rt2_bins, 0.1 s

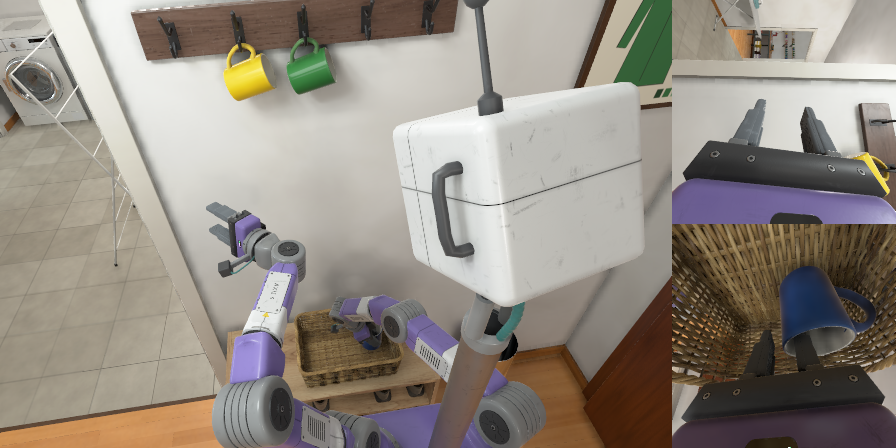R 506 2 89, -1 -50 -87, 100 0 -1, 29. L 444 398 787, 72 69 0, 11 -12 99, 50. Camera -296 210 1417, 73 -8 -68, -15 -99 -4

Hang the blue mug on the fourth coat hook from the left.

0 128 128 125 128 128 128 175 128 128 128 128 128 128 121
